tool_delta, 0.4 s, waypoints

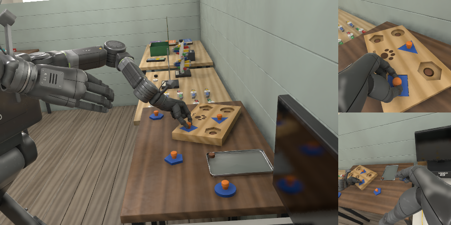R -206 203 636, 4 63 77, 100 2 -7, 96, tips 15 -12 123, 21 106 124, 4 106 125, -13 107 122, -28 104 102. L 36 506 1105, 45 85 -27, -49 -2 -87, 7, tips 16 -31 124, 17 -62 125, 6 -45 63, -10 -42 56, -22 -42 51. Camera 1377, -3 38 92, 100 8 0

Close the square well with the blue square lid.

R500500499500500500500 L501500499500500500503t500502500i500497500m500500500r500500500l500500500
